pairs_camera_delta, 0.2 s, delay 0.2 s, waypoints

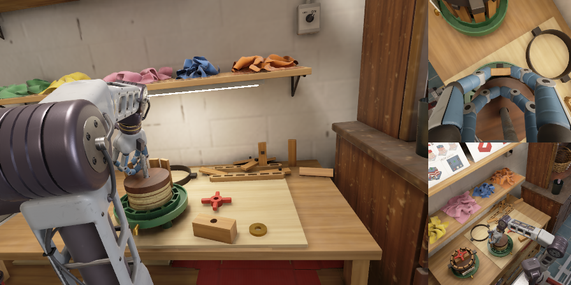R -264 79 791, -19 79 59, 59 -39 71, 26, tips 18 -19 147, 18 23 147, -18 6 142, -18 -5 142. Base. Camera 458, -11 -95 -31

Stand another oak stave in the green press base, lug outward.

position x=+0 y=+3 z=+1 rotation rx=-0.5 ry=-0.1 rz=-0.3 grip=-12 thumb thumb_x=+0 thumb_y=+2 thumb_z=+0 index index_x=+0 index_y=-3 index_z=-1 middle middle_x=+0 middle_y=-1 middle_z=+0 ring ring_x=+0 ring_y=+1 ring_z=+0 | base forward=+0 left=+0 turn_left=+0.0
